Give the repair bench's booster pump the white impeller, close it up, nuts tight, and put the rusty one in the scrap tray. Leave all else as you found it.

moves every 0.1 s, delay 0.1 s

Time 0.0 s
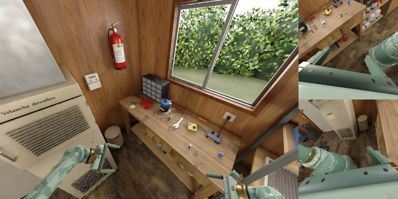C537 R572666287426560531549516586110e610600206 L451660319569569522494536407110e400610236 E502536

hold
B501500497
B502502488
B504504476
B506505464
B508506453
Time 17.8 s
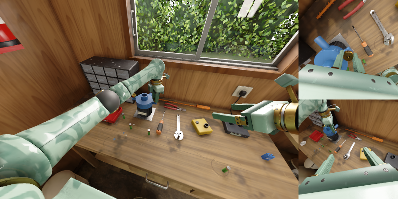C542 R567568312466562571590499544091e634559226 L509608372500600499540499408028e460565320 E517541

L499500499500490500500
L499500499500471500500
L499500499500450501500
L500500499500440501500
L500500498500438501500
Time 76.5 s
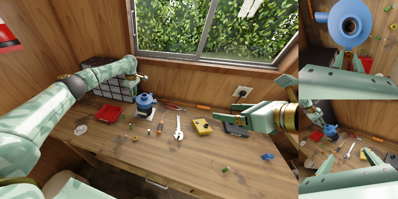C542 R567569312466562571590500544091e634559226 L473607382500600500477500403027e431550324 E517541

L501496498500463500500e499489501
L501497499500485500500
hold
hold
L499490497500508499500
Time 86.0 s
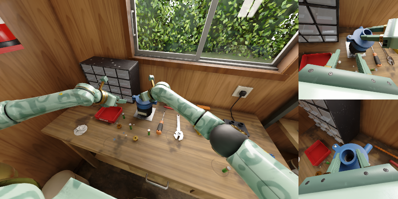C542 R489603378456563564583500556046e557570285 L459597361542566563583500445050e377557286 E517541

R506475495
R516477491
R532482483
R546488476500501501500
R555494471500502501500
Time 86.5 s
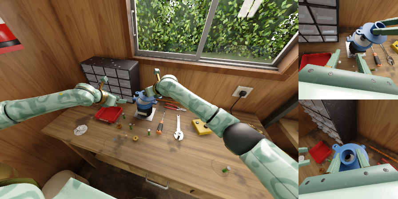C542 R501593372456562565583501556046e574570283 L459597361542566563583500444050e377557286 E517541

R557497469 L500499499
R559500469500501500500
R559501469500502500500 L502499500
R558502469500502500500 L517499504500499500500
R558502469500502500500e546504461 L533499509500497500500
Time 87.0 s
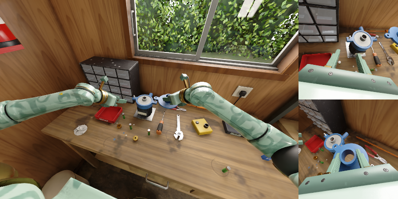C542 R531593357458562566585501553046e603574269 L462597362542566563583500445050e379560288 E517541

R558504469 L549499513501495500500
R558504470500501500500 L556499514501494500500
R557504470500501500500 L550500512501495500500
R553504471500502500500 L536501509501496500500
R543503476 L518501505
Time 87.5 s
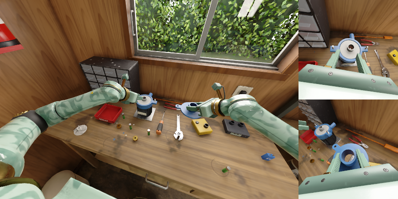C542 R560596342460562567586501551046e622572246 L485597368536565567588500452050e400575303 E517541

R531501482
R516500490
hold
hold
hold
L504509506
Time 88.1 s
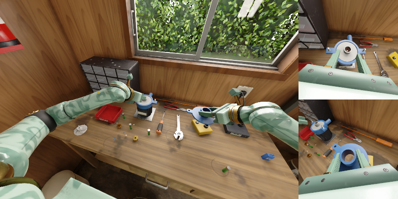C542 R568596337460562567586500550046e627570238 L487597369536565567588500453050e402576304 E517541

L507518513
L509521515
L507518514
L506514511
L505510508
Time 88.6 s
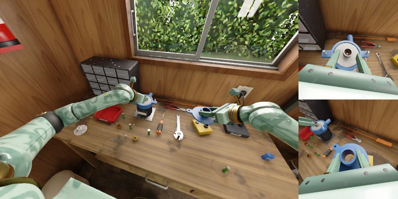C542 R568596337460562568586500550046e627570238 L490606376536565567588500453050e407580305 E517541

L504507506
L503504505
L501502503
hold
hold
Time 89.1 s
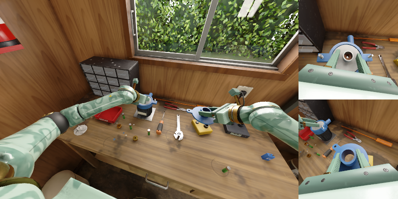C542 R568596337460562568586500550046e627570238 L492609379536565567588500452050e410581306 E517541

L500499499500500499468
hold
L500500500
hold
hold
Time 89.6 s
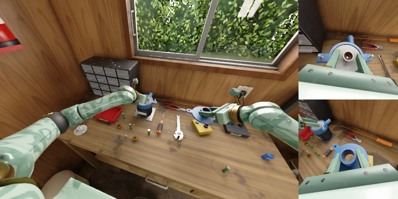C542 R568596337460562568586500550046e627570238 L492609379537564567588500452050e410581306 E517541

hold
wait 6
L499498499
hold
hold
hold
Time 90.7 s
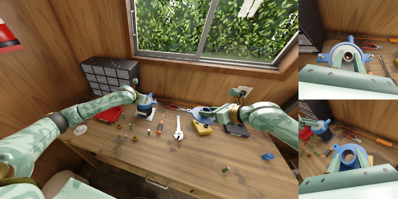C542 R568596337460562568586500550046e627570238 L492609379537564567588500452031e409581306 E517541

L501486498
L503473494500502500500
L509469481500504501500
L515476466500507501500
L523487451500510500500
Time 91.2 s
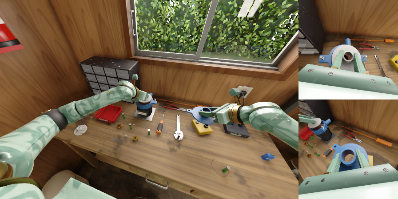C542 R568596337460562568586500550046e627570238 L494599374539565566586500449031e409578308 E517541

L528499440500512500500
L530509436500514500500e505516492
L530516436499515500500
L530523437499515499500
R500499499 L528529439500515499500
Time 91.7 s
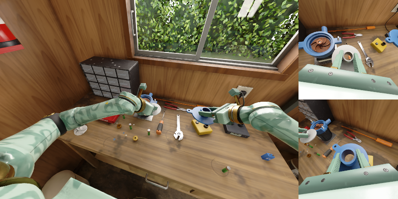C542 R568597337460562568586500550046e627570238 L509602344552565555572500431031e411585304 E517541

L526535442500515499500
L524540447500514500500
L520544456500512500500
L515546466500511500500
L509542478500509500500
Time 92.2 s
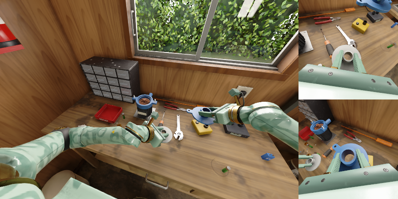C542 R568597337460562568586500550046e627570238 L522623317564565541554500416031e415597295 E517541

L505534487500506500500
L502526494499504500500
L500519497
L499515499500501500500
L499511499
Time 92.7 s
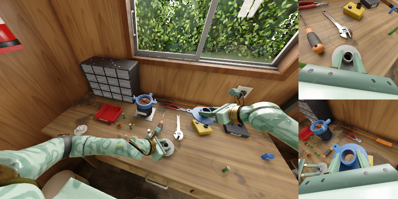C542 R568597337460562568586500550046e627570238 L524638312568565535546500411031e415599292 E517541

hold
L500501500
hold
hold
L499499500500500500519
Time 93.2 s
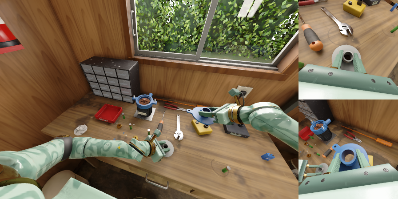C542 R568597337460562568586500550046e627570238 L524640312568565535546500411031e415600292 E517541

hold
hold
hold
L500498499
L500487499e500500500
L499474502500499500500
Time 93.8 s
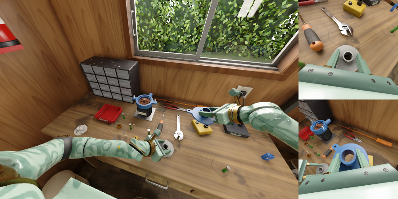C542 R568597337460562568586500550046e627570238 L524638312568565535546500411050e415600292 E517541

L492466512500494500500
L484464525500489500500
L476464538500484500500
L471464547500480501496
L468466552500477501500
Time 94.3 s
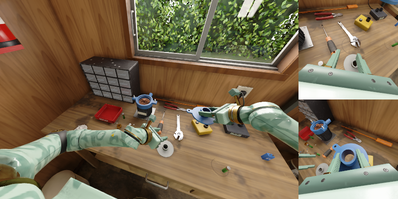C542 R568597337460562568586500550046e627570238 L515620327558565549564500423046e411594296 E517541

L466467554500476501497
L465469555500476501500
L465470555499476500500
L466472554499478500500
L468475551500480501500e504489511
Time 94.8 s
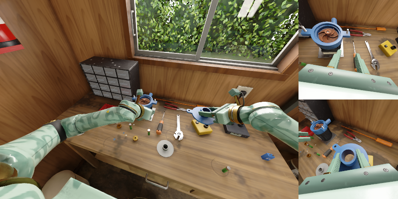C542 R568597337460562568586500550046e627570238 L497604355534566567590499455043e410586303 E517541

L474481542500484501500
L482488530500489500500
L490494516
L496498505
hold
